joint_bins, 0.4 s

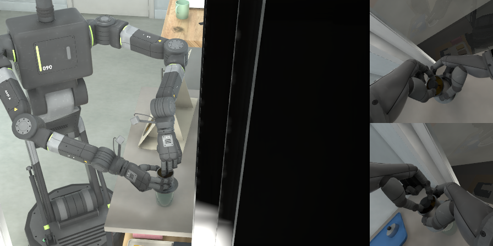R joints 53 -5 -62 45 65 -9 56, 621 203 131, 7 94 -34, 100 -7 0, 52, tips 16 13 124, 24 80 126, 7 81 125, -10 43 56, -22 42 51. L joints 86 38 -96 77 70 -50 33, 621 202 159, -2 1 -100, -97 24 2, 8, tips 9 -30 124, 22 -61 125, 7 -45 70, -10 -42 62, -22 -40 56. Torso joints 381. Base. Camera 1769 -350 1311, -70 38 -60, 46 89 3

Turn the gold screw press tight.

128 128 128 128 129 128 128 100 127 128 128 128 128 128 128 129 129 128 128 128 128 128 128 128 128 128 128 128 128 128 0 124 133 130 132 124 130 128 128 128 128 128 128 128 128 128 128 128 128 128
